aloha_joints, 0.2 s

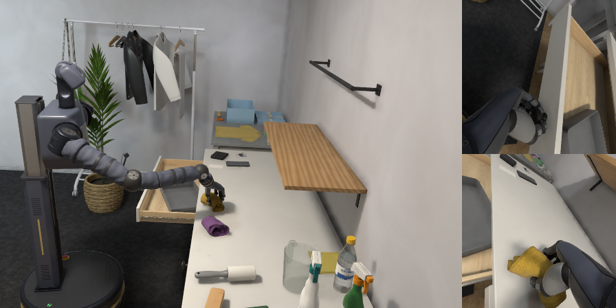R joints 62 21 -52 49 66 -57 -24, 725 -196 140, 0 0 -100, 79 62 0, 21, tips 15 30 124, 21 64 125, 4 66 125, -13 62 122, -28 63 110. L joints -33 14 -1 117 -12 -36 151, 402 264 30, 89 -36 -28, -7 -72 69, 16, tips 14 -32 123, 20 -62 124, 3 -64 125, -13 -62 122, -27 -63 110. Torso joints 651. Base. Camera 442 -1902 1042, 19 92 -35, 98 -18 6
[-0.580, 0.236, -0.018, 2.043, -0.203, -0.636, 2.631, 0.17, 0.014, -0.032, 0.123, 0.020, -0.062, 0.124, 0.003, -0.064, 0.125, -0.013, -0.062, 0.122, -0.027, -0.063, 0.110, 1.089, 0.375, -0.908, 0.856, 1.155, -1.004, -0.417, 0.21, 0.015, 0.030, 0.124, 0.021, 0.064, 0.125, 0.004, 0.066, 0.125, -0.013, 0.062, 0.122, -0.028, 0.063, 0.110, 0.651, 0.000, 0.000, 0.000]

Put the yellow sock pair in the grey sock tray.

[-0.583, 0.246, -0.016, 2.040, -0.193, -0.637, 2.631, 0.01, 0.018, -0.064, 0.109, 0.020, -0.046, 0.118, 0.005, -0.050, 0.117, -0.013, -0.062, 0.122, -0.027, -0.063, 0.110, 1.098, 0.379, -0.907, 0.874, 1.150, -1.020, -0.400, 0.18, 0.015, 0.032, 0.124, 0.021, 0.063, 0.125, 0.004, 0.066, 0.125, -0.013, 0.061, 0.122, -0.028, 0.062, 0.110, 0.651, 0.000, 0.000, 0.000]
